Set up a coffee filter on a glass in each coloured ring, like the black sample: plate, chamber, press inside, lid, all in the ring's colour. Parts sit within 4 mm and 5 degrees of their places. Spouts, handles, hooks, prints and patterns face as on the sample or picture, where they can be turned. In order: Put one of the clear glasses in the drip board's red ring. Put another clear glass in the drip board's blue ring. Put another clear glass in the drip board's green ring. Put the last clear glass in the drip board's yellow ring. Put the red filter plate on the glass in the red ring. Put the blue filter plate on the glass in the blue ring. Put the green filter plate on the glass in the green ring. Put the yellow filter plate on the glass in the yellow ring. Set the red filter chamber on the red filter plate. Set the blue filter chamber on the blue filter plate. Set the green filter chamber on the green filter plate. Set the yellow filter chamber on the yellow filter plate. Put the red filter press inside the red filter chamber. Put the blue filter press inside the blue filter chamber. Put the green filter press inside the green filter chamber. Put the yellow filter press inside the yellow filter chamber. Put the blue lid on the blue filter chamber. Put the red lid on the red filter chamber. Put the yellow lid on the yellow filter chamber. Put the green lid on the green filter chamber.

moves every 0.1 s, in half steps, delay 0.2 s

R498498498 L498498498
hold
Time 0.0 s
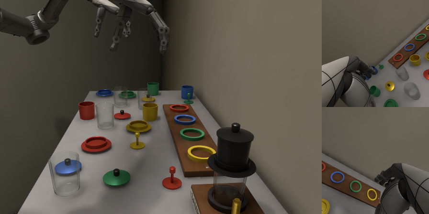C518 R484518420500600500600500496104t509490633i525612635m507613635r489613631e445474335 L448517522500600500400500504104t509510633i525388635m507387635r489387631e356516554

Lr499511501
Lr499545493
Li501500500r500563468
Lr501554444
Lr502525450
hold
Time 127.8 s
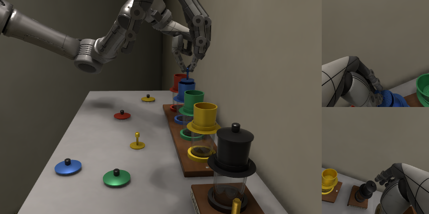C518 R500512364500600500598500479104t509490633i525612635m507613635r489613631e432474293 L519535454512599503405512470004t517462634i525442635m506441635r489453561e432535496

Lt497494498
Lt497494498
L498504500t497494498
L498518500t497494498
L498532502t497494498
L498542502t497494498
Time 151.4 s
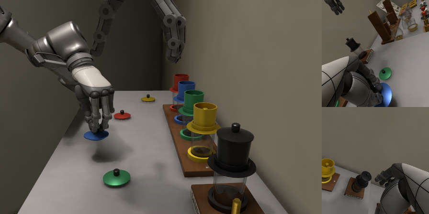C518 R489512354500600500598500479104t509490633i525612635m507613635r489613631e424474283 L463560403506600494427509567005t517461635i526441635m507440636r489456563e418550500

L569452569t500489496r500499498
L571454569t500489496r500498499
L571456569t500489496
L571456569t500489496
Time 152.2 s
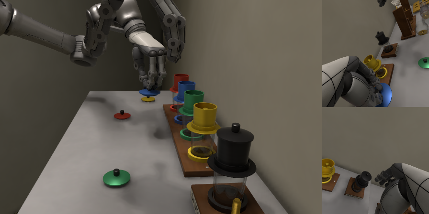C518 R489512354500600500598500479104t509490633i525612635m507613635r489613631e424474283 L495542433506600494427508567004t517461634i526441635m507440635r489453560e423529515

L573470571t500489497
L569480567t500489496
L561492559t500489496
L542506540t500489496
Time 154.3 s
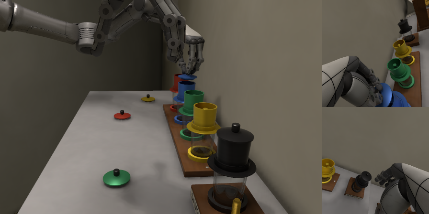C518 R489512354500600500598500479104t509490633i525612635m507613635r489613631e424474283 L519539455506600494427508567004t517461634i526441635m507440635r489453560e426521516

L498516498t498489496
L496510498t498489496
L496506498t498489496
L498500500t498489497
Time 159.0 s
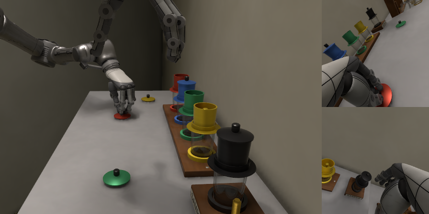C518 R489512355500600500598500479104t509490633i525612635m507613635r489613631e424474283 L464578472506600494426509567006t516463635i526440636m507439636r489457571e371540542

L500468500t501488496r500500497
L504448502t501489497r500500497
L516426503t501489497r500500497e534468506
L530412505t501489497r500499497
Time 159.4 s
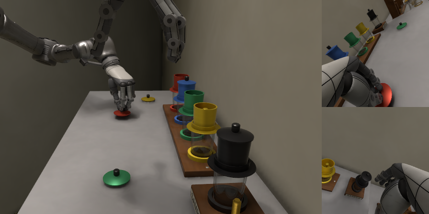C518 R489512355500600500598500479104t509490633i525612635m507613635r489613631e424474283 L465572472506600494426509567004t517461634i526441635m507440636r489457567e373536543

L546408508t501489496r500499497
L559414511
L569422515t501489496r500499497
L577430517
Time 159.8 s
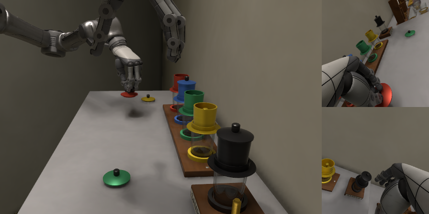C518 R489512355500600500598500479104t509490633i525612635m507613635r489613631e424474283 L474554474506600494426509567004t517461634i526441635m507440636r489456563e384527544

L583438516500500498500
L587444518t501489497r500499499
L591452520
L591462520
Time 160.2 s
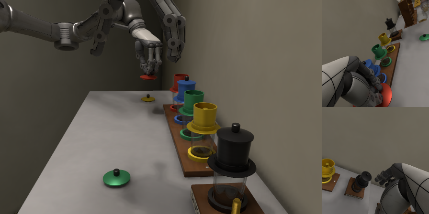C518 R489512355500600500598500479104t509490633i525612635m507613635r489613631e424474283 L490542478506600494427509567004t517461634i526441635m507440636r489455561e395522541

L589474518
L581488516
L557502511
L530512507
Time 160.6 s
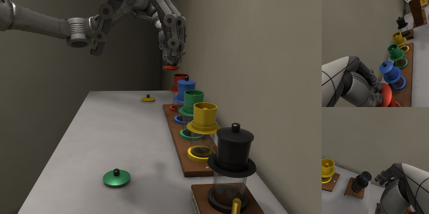C518 R489512355500600500598500479104t509490633i525612635m507613635r489613631e424474283 L512535483506600493427509567004t517461634i526441635m507440636r489454561e413516531

L510510502
L500504500
L498500500
hold
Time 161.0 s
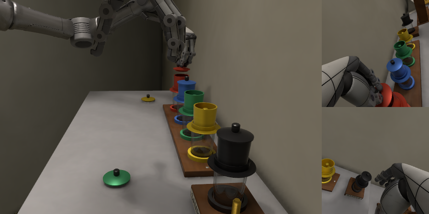C518 R489511355500600500598500479104t509490633i525612635m507613635r489613631e424474283 L516537483506600494427509567004t517461634i526441635m507440636r489454561e416516529

L498500498
L498508500
L498514502
L498518502
L498520500
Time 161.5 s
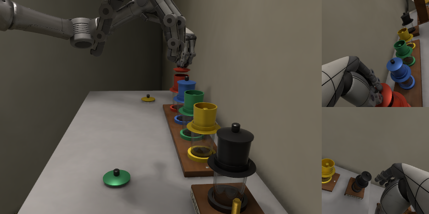C518 R489512355500600500598500479104t509490633i525612635m507613635r489613631e424474283 L516538484507600494427509567004t517461634i526441635m507440636r489454561e416517529

L498514498
L496508498
L494502498
L492500500
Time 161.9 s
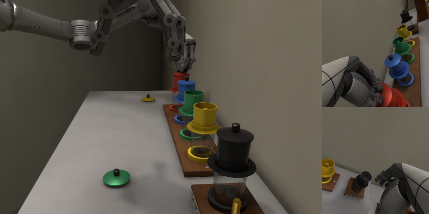C518 R489512355500600500598500479104t509490633i525612635m507613635r489613631e424474283 L516542484507600494426509567004t517461634i526441635m507440636r489454561e415519529

hold
hold
L498500498
hold
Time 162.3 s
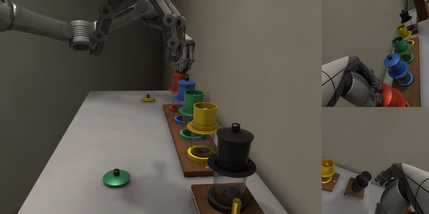C518 R489512355500600500598500479104t509490633i525612635m507613635r489613631e424474283 L516542484507600494427509567004t517461634i526441635m507440636r489454561e414519529

Lt501492498i499503499m499505498
L498500498500498500500t500497499i500501499m500502499
Lt500501500i500499500m500499500
hold
L496498500t500501500i500499500m500499500
L496484500t500501500i500499500m500499500
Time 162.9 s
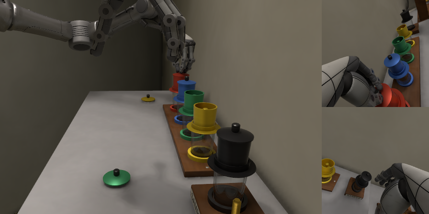C518 R489512355500600500598500479104t509490633i525612635m507613635r489613631e424474283 L516542484507600494426509567007t516462634i526440635m507438636r489454561e414519529

L496468502t499503500i500497500m500497500
L485462515t499507500i500492500m500491499r500501503
L469466531t499508500i500491500m500491499r500501506
L452488556t499505500r500503507
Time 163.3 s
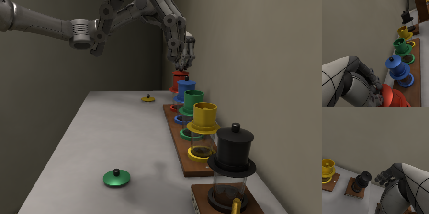C518 R489512355500600500598500479104t509490633i525612635m507613635r489613631e424474283 L515538486507600494426509567014t516465634i526436635m507434636r489454561e414517530

L441512575t500501500m500498500r500501506
L438534581r500501505
L437546579
L439556575
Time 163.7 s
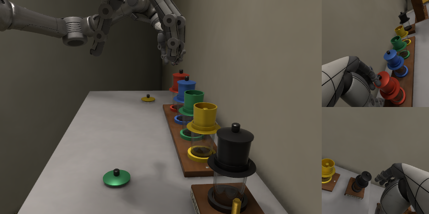C518 R489511355500600500598500479104t509490633i525612635m507613635r489613631e424474283 L503540500507600494426509567025t515470634i526429635m507428635r489457569e401516540

L443560571
L447570564
L451576560
L458582550
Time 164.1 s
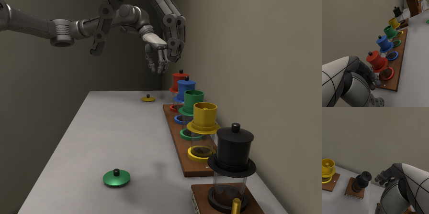C518 R489511355500600500598500479104t509490633i525612635m507613635r489613631e424474283 L492553516507600494426509567024t515470634i526429635m507428635r489457571e385519546

L468582537
L481566519
L490544506502502500500
L496520500
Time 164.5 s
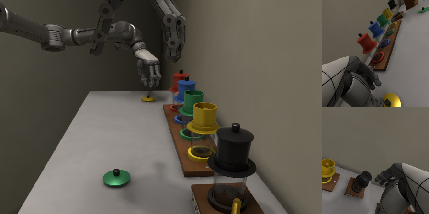C518 R489511355500600500598500479104t509490633i525612635m507613635r489613631e424474283 L485570524507600493426509567024t515470634i526429635m507428635r489457571e377525547

hold
hold
hold
hold
hold
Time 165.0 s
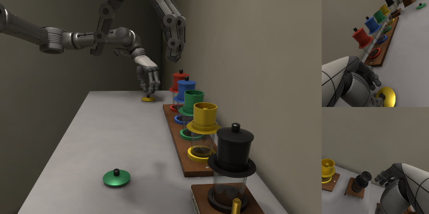C518 R489512355500600500598500479104t509490633i525612635m507613635r489613631e424474283 L485573525507600494427509567024t515470634i526429635m507428635r489457571e377526547

L498496498
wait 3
L498506498t501496500i499504500m500503500
L498516498t501495500i499505500m500505500
L498520498t501495500i500505500m500505500
L498516498t501496500i500505500m500505500
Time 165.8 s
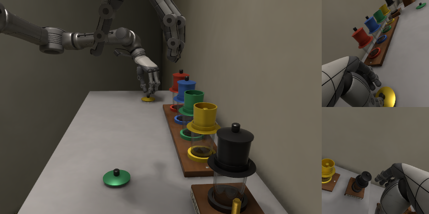C518 R489512355500600500598500479104t509490633i525612635m507613635r489613631e424474283 L485575524507600494427509567019t516467634i525432635m507431635r489457571e377527546

L498510498500500500500t501496500i500505500m500505500
L498506498t501496500i500505500m500505500
L498502498t501496500i500505500m500505500
Lt500501500i500506500m500503500
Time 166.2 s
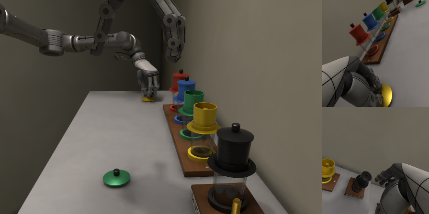C518 R489512355500600500598500479104t509490633i525612635m507613635r489613631e424474283 L485578525507600494426509567008t516462634i526438636m507437635r489457571e377529546

Lt500496499i499502499m500502499
Lt501492497i499503498m499503498r500499498
L498498498t501487496i499503498m499504497r500500497
L498490498t501488496i499504498r500500497
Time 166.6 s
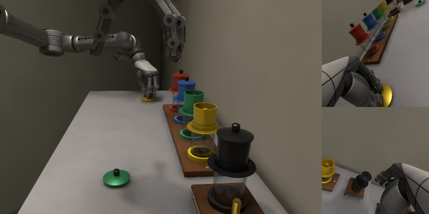C518 R489512355500600500598500479104t509490633i525612635m507613635r489613631e424474283 L485578525507600494426509567006t517462634i526440636m507439635r489457571e377529546

L498480498t501489497i499505498m500505498r500500497
L500458496t501490497i499506498r500500497
L500436490t500490497r500500497
L503414480t500490497m500506498r500499497
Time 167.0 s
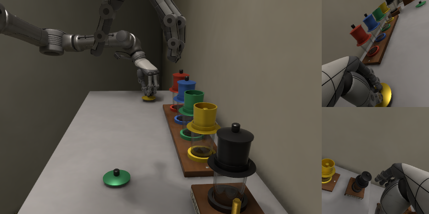C518 R489512355500600500598500479104t509490633i525612635m507613635r489613631e424474283 L485574524507600494426509567004t517460634i526440635m507438635r489456567e377527546

L508402466t500490497i498505498r500499497
L516400447t500490497r500499497
L519408433t500490497r500499497
L523420423t500490496
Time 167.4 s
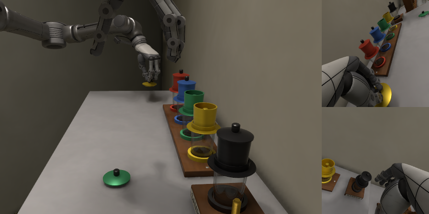C518 R489511355500600500598500479104t509490633i525612635m507613635r489613631e424474283 L487555517507600494426509567004t517460634i526440635m507439635r489455563e381519548

L526430413t500490496r500499499
L528442405t500490496r500499499
L528450401t500490497
L529458397t500490497
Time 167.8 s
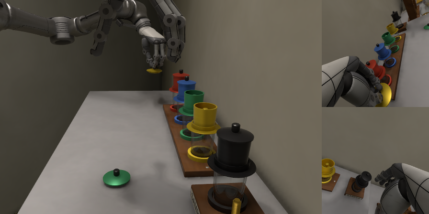C518 R489512355500600500598500479104t509490633i525612635m507613635r489613631e424474283 L493540500506600495426508567004t517460634i525440635m507439635r489454561e391516545

L531464394t500490497
L531470394t500490497
L531474392t500490497
L531480390t500490497
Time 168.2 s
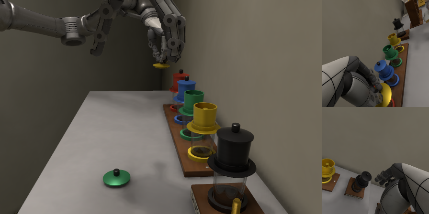C518 R489512355500600500598500479104t509490633i525612635m507613635r489613631e424474283 L500533478506600494426508567004t517460634i525440635m507439635r489454560e406516536

L531484392500500500500t500490497
L531488392t500490497
L531492390t500490497
L531496390t500490497
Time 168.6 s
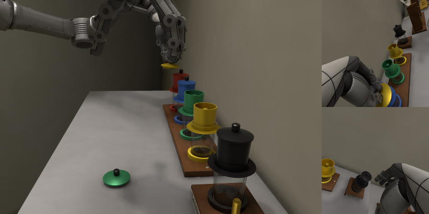C518 R489512355500600500598500479104t509490633i525612635m507613635r489613631e424474283 L507530454506600495426508567004t517460634i525440635m507439635r489454560e422517523

L533498392t500490497
L533502392t499490497
L531506392t499490497
L531510392t499490497
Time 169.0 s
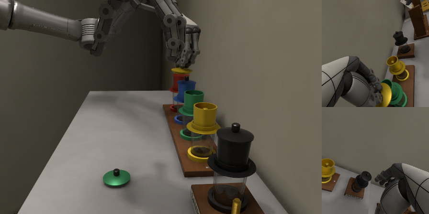C518 R489512354500600500598500479104t509490633i525612635m507613635r489613631e424474283 L514529434505600495426508567004t517460634i525440635m507439635r489454560e432517510

L531512394t499490497
L530518401t499490497
L526522409t499490497
L519524433t499490497
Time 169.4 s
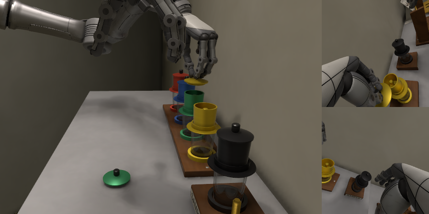C518 R489512354500600500598500479104t509490633i525612635m507613635r489613631e424474283 L522532408505600495426507567004t517460634i525440635m507439635r489454560e443516487

L510522462t499490497
L505514488t499490497
Lt499490497
Lt499490497
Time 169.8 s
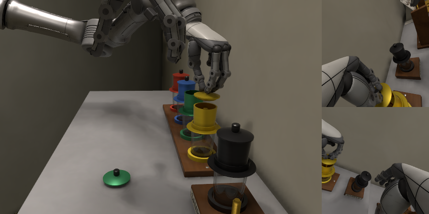C518 R489512354500600500598500479104t509490633i525612635m507613635r489613631e424474283 L525537398506600495426508567004t517460634i525440635m507439635r489454560e445517477

Lt499490497
Lt499490496m500505497
Lt499490496
L496500504t499490497
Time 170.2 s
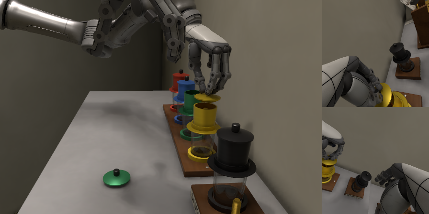C518 R489512354500600500598500479104t509490633i525612635m507613635r489613631e424474283 L525537398506600494426508567004t517460634i525440635m507439635r489454560e445518477

Lt499490497
Lt498490497
Lt498490497
L498498502t498490497
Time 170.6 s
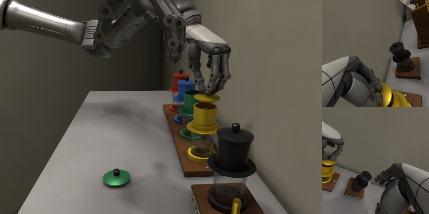C518 R489512354500600500598500479104t509490633i525612635m507613635r489613631e424474283 L525537398506600494426508567004t517461634i525440635m507439635r489454560e445518478

Lt498490497
L498502502t498490497i499504499
L496510502t498490497
L494516502t498490497
L496518502t498490497i499505498
L498516500t498490497
L498512500t498490497
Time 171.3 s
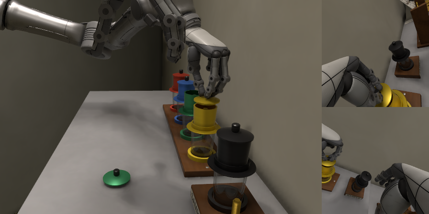C518 R489512354500600500598500479104t509490633i525612635m507613635r489613631e424474283 L525540399506600494426508567004t517460634i526440635m507439635r489454560e444520478

L496506502t498490497
Lt498490497
Lt498490497
Lt498490497
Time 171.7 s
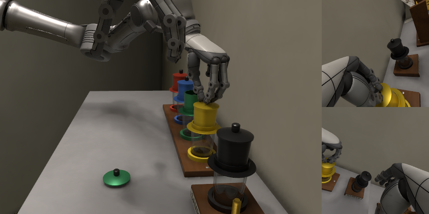C518 R489512354500600500598500479104t509490633i525612635m507613635r489613631e424474283 L525542399506600494426508567004t517460634i526440635m507439635r489454560e444521478

Lt498490497
L498500500t499495498i499502499m500503499
L498500500500498500500t500501500i500501500m500501500
Li500499500m500499500
Lt500501500
L498492502t500501500i500499500m500499500
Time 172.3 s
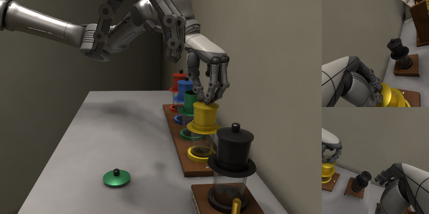C518 R489512354500600500598500479104t509490633i525612635m507613635r489613631e424474283 L525542399506600495426508567006t517461634i526440635m507438635r489454560e444521478

L498476502i500499500m500499500
L488464497t499505500i500495500m500495500r500500501
L467466487t499508500i500489500m500490500r500502505
L443484477i500491500m500493500r500503507
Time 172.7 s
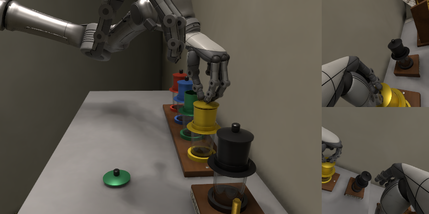C518 R489512354500600500598500479104t509490633i525612635m507613635r489613631e424474283 L525540399506600495426508566009t516463634i526438636m507437635r489454560e444519478

L422510467t499504500i500495500r500503507
L410532462t500501500r500501506
L406544458
L408554458
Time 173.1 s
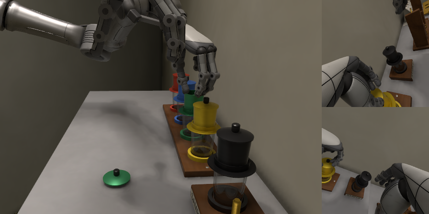C518 R489512354500600500598500479104t509490633i525612635m507613635r489613631e424474283 L514538394507600495426509566025t515470634i526429635m507429635r489457567e443522480

L410560462r500500501
L414564464r500500501
L418570464
L426574467500502500500e470554491
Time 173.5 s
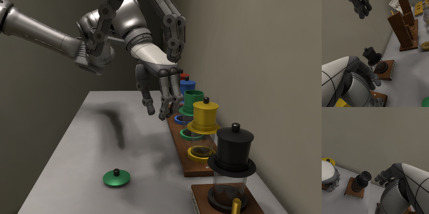C518 R489512354500600500598500479104t509490633i525612635m507613635r489613631e424474283 L493551384507600494426509566025t515470634i526429635m507429635r489457571e436538479

L435578473
L451570480
L469552489
L488532497
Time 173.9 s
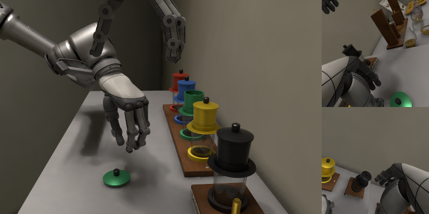C518 R489512354500600500598500479104t509490633i525612635m507613635r489613631e424474283 L480565378507600494426509567025t515470634i526429635m507429635r489457571e431547477

L496514500
hold
hold
L498506502t500499500i500502500m500502500
